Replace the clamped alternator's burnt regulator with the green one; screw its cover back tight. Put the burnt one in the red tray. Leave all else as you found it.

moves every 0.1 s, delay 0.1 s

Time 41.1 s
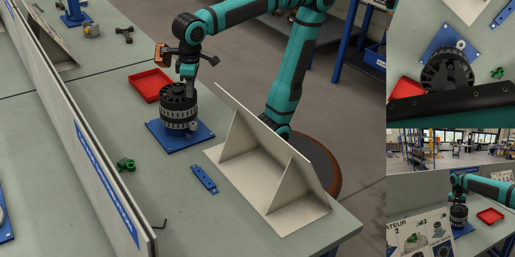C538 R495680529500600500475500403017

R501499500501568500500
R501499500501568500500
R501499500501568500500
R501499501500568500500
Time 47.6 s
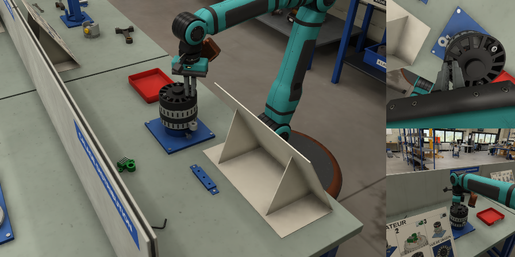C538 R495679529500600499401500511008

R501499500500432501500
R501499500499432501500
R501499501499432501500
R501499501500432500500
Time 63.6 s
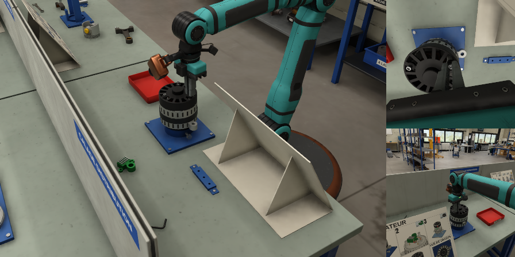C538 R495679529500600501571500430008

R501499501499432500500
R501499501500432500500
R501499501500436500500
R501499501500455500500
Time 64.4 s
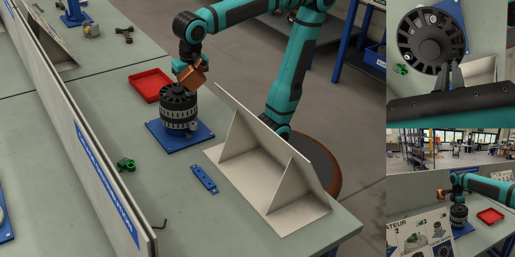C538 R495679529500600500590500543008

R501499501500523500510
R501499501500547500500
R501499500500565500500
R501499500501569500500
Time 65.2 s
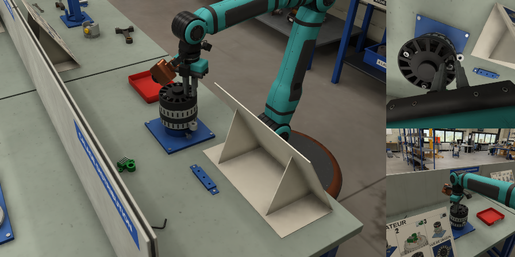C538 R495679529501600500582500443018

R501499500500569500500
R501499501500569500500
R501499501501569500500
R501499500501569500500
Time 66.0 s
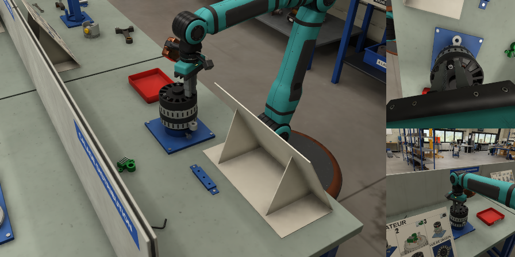C538 R495679529500600500435500424018

R501499500500569500500
R501499500500566500500
R501499501500546499500
R501499501500520499482
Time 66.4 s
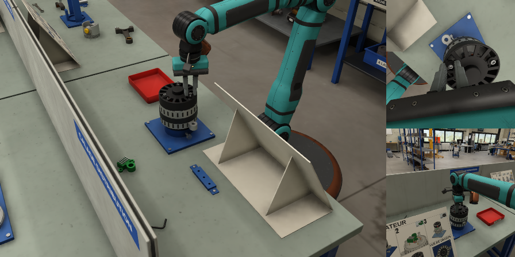C538 R495679529499600500400499497018

R500499500500484499500
R501499500500455500500
R501499500500437500500
R501499500500431500500
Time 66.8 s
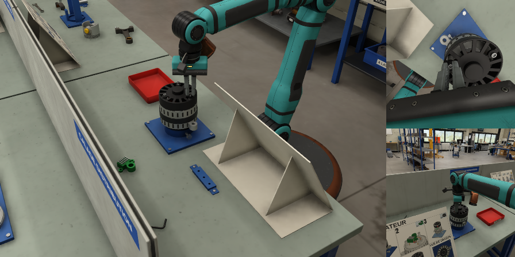C538 R495679529500600500400500496009

R501499500500430500500
R501499500500430500500
R501499500499431500500
R501499500499431500500
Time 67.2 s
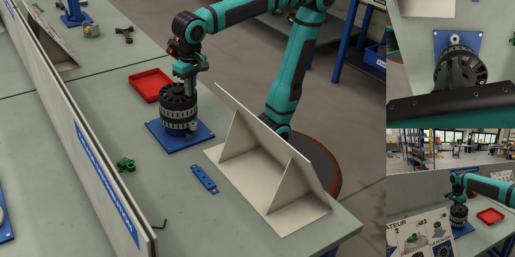C538 R495679529500600500436501423009

R501499500499431500500
R501499500499431501500
R501499500499431500500
R501499500499431500500
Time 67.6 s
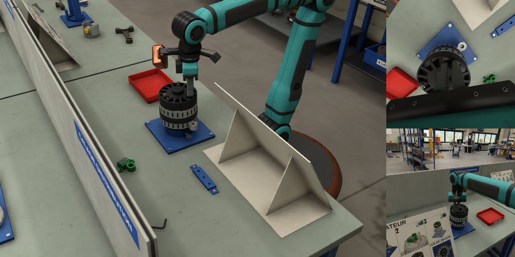C538 R495679529500600501515501401009

R501499500499431500500
R501498501499431500500
R501498501499431500500
R501497501500431500500
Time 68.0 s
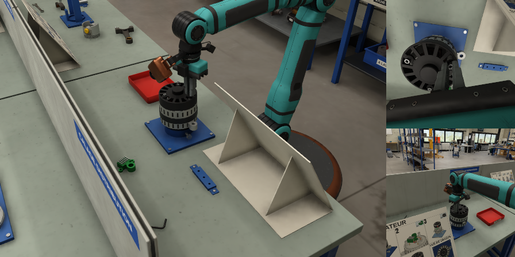C538 R495679529500600500583500445009

R501497500500431500500
R501498500500435500500
R501498500500454499500
R501499501500476499500
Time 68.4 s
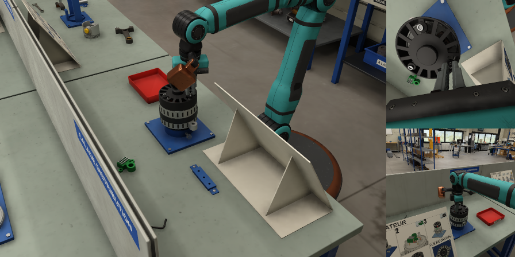C538 R495678529499600500597500524009

hold
hold
hold
R501499500500500501510
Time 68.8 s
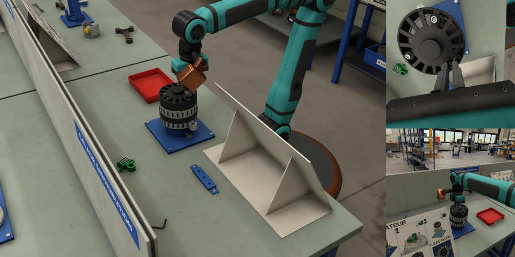C538 R495678529500600500590500543009

R501499500500500501509
hold
hold
R500498501500503500500
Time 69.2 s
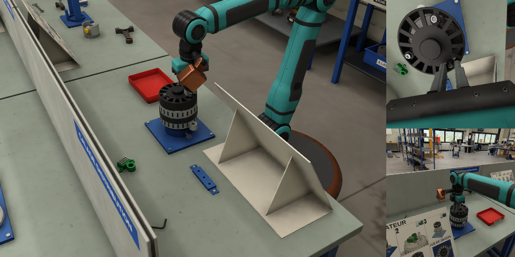C538 R495678529500600500590500543018

R500492501500514500500
R499487500500529500500
R492485500500546500500
R484487500500558500500
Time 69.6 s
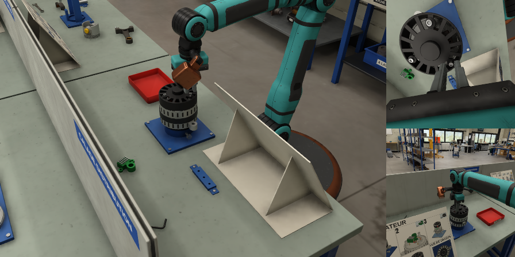C538 R494675529500600500597500524018

R476491501500564500500
R474494501500561500500
R479497501500548501500
R485498500500534501500
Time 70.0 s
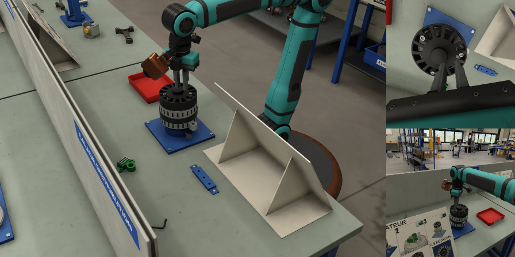C538 R486672529501600500588499453018

R487499500500530501500
R484499501500536500500
R479501501500549500500
R476504501501559500500
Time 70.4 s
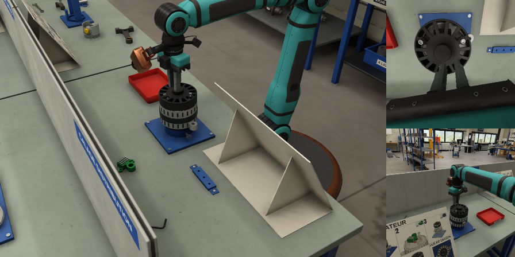C538 R481672529500600500561500421018

R479509500501564500500
R485513501501562500500
R492516501500553501500
R497515501500541501500
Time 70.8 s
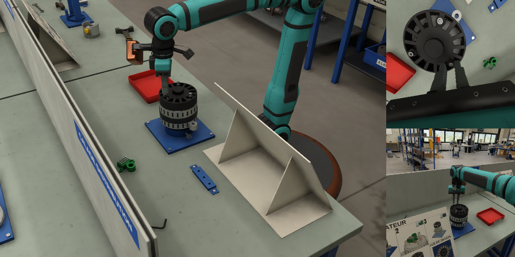C538 R474676529501600500491500400018

R500510500500525500500
hold
hold
hold
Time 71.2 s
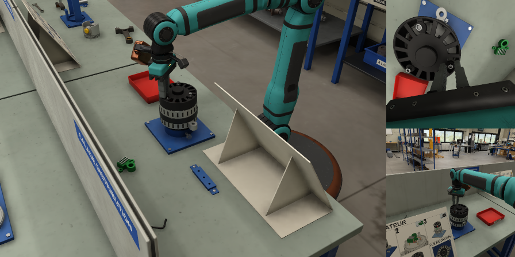C538 R473680529501600500462500407018

R501499501
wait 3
R501499501
hold
hold
R501499500500477501482
R501499500500454501500
R502499501500436501500
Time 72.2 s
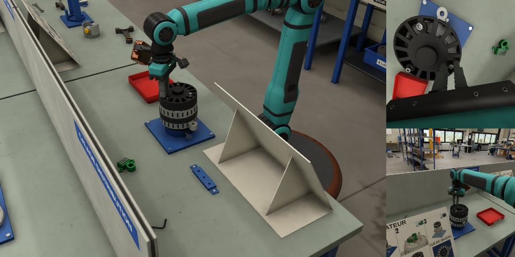C538 R473680529500600500468500405009

R502499501500432500500
R501500501500431500500
R501500501500431500500
R501500501500431500500
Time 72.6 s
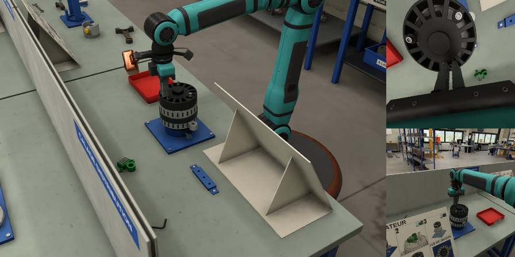C538 R473680529500600500544500410008

R501500501500431500500
R501500501500431500500
R501500501500431499500
R501500501500431499500
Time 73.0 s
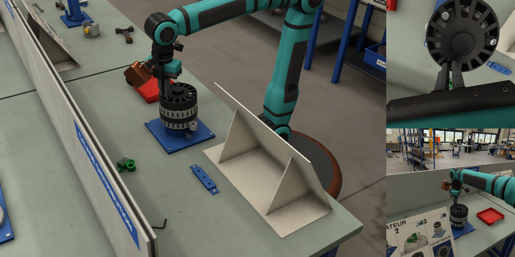C538 R473680529499600500596501472008

R501500501500431499500
R501500501500431500500
R501500501500431500500
R501500501500431500500
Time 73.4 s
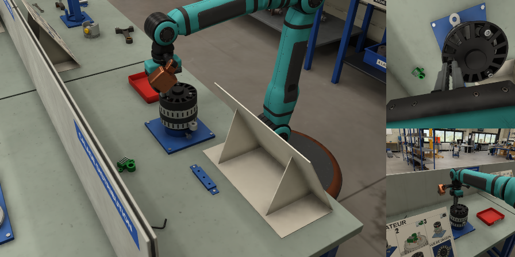C538 R473679529500600500585500552008

R501500501500431499500
R501500501500431499500
R501500501500435500500
R501500501500454500500
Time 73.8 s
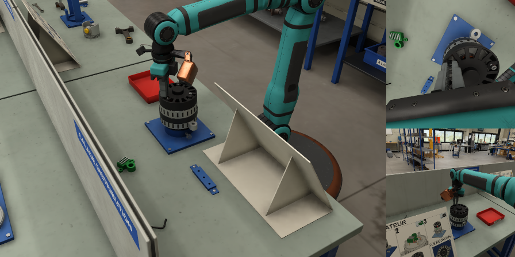C538 R473679529500600499519501598008

hold
R501500501501493500500
hold
hold
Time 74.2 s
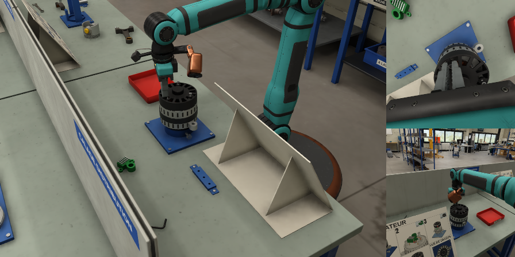C538 R473679529500600499479501598008

R501500501500523500510
R501500501500545500500
R501500501500562500500
R501499500500566500500
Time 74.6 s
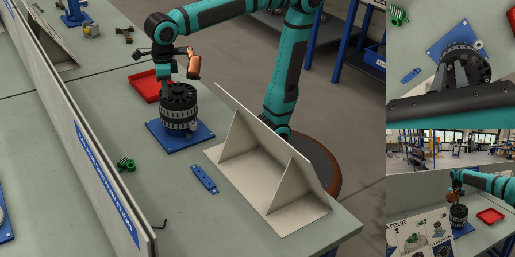C538 R473680529500600500500500600018

R501499500500567500500
R501499500500567500500
R501499501500567500500
R501498501500566500500
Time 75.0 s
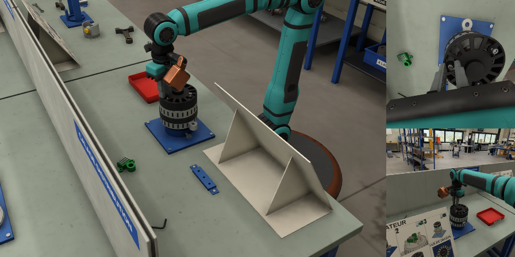C538 R473680529500600500572500570018

R500498501500566501500
R500499500500566501500
R501499500500567501500
R501499500500567500500
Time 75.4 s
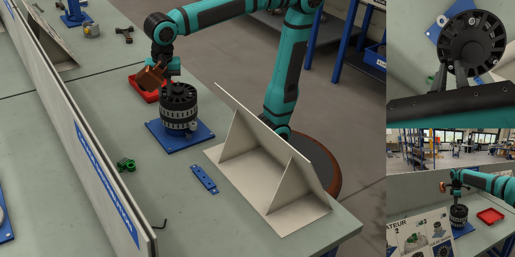C538 R473680529500600500600500497018

R501499501500567500500
R501499501500566500500
R501499501500566501500
R501499500501566501500
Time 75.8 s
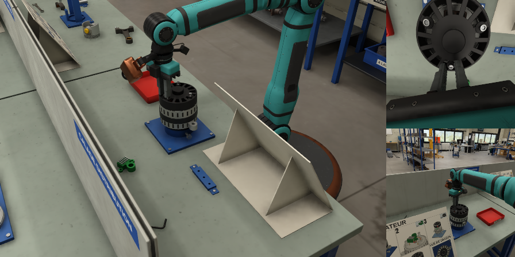C538 R473680529500600500567499425018

R501499500501567500500
R501499500501567500500
R501499501500567500500
R501499501500566500500
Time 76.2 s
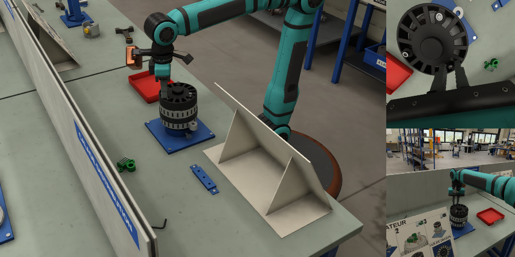C538 R473680529500600500492500400018

R501499500500566500500
R501499500500566500500
R501499500501567500500
R501499501500567500500
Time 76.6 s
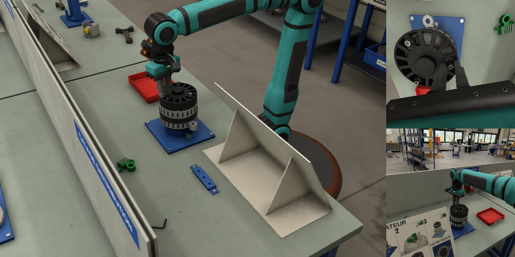C538 R473680529500600500423500436018

R501499500500567499500
R501499500500566499500
R501499500500566499500
R501499501500566500500
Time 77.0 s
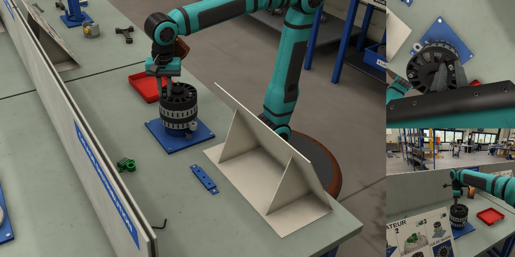C538 R473680529500600500401500512018

R501499501500556500500
R501498501500535500500
R500499500500505500482
R500499500500473500500
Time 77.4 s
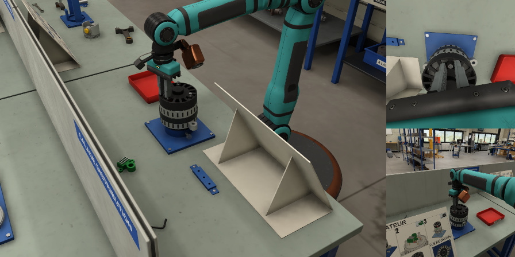C538 R473680529500600500430500572018

R501499500500449500500
R501499501500437500500
R501499501500433500500
R501499501500433500500
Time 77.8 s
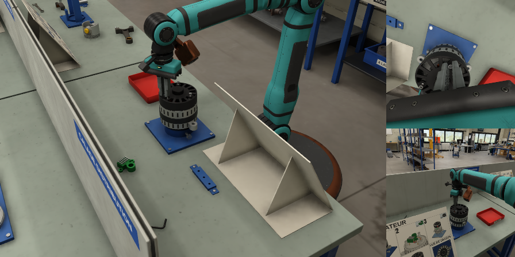C538 R473680529500600500406500533009

R501499501500433500500
R501499501500434500500
R501499501500434500500
R501499501500433500500
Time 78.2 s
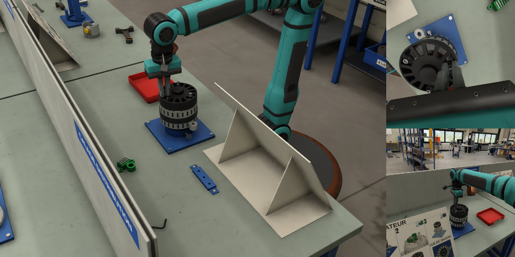C538 R473680529500600500411500455009

R501499501500433500500
R501499501499433500500
R502499501499434500500
R502499501499434500500
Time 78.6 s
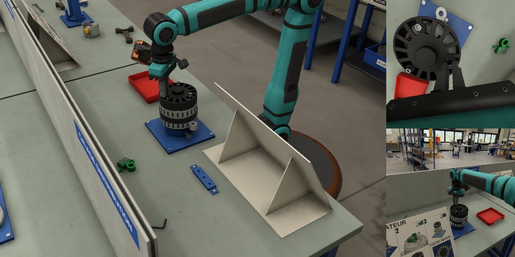C538 R473680529500600500471501404009

R502499501500434501500
R502499501500433500500
R502499501500433500500
R502499501500433499500
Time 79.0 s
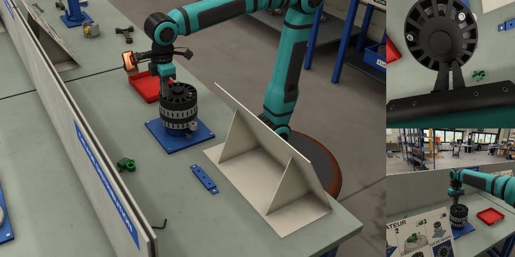C538 R473680529499600500549501413009

R501499501499434499500
R501499501500434499500
R501499501500434500500
R501499502500433500500
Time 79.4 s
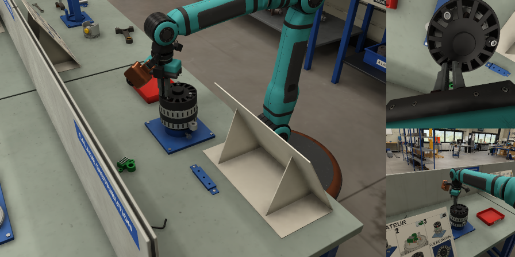C538 R473680529500600500597500474009

R501499502500433500500
R501499502500433499500
R501499501500434499500
R501499501500434499500
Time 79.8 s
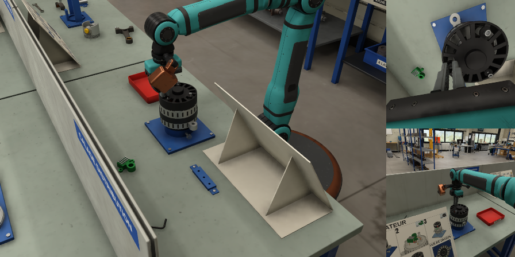C538 R473680529499600500585501552009

R501499501500434500500
R501499501500433500500
R501499501500435500500
R501499501501451500500
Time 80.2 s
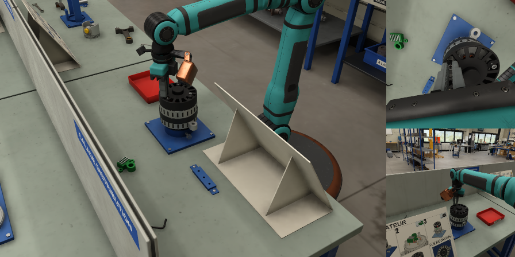C538 R473679529500600499522501598009

hold
R501499501500491500500
hold
hold
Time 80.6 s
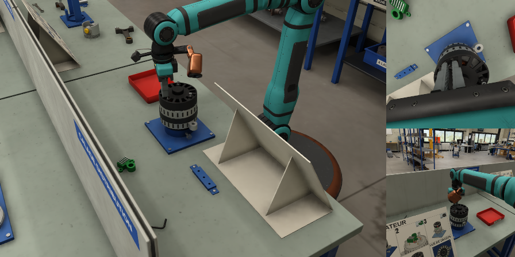C538 R473679529500600500479500598009

R501499501500522500510
R501499501501545500508
R501499501501562500500
R500499500500566500500
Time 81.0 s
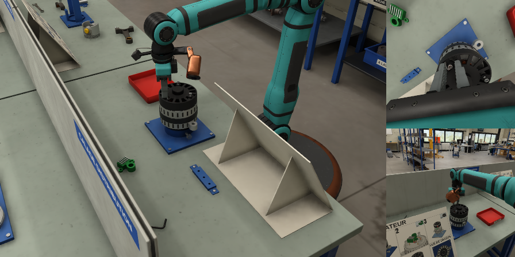C538 R473679529500600500500500600017

R500499500500567500500
R501499501500567501500
R501499501500567501500
R501499501500566501500
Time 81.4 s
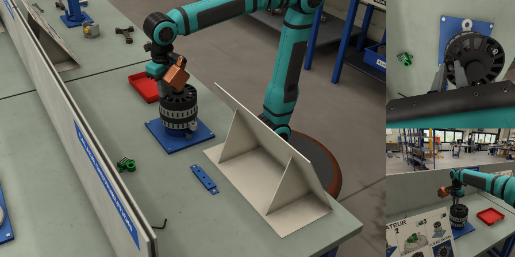C538 R473680529501600500572499570017

R501499500499566500500
R501499500500566500500
R501498500500567500500
R501498501500567501500
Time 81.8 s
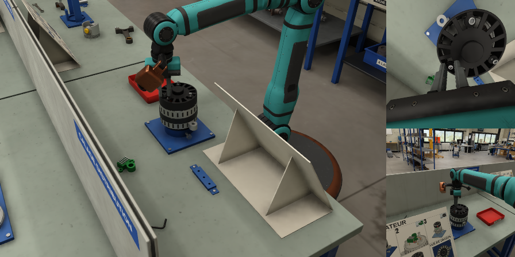C538 R473680529501600500600499497017

R501499501500567501500
R501499501500566501500
R501499500501566500500
R501499500501566500500
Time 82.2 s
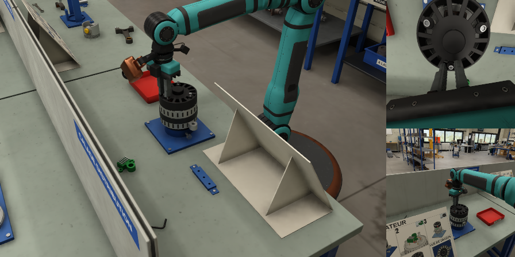C538 R473679529500600500567500425017

R501499500501567500500
R501499500500567500500
R501499500500567500500
R501499501500566500500
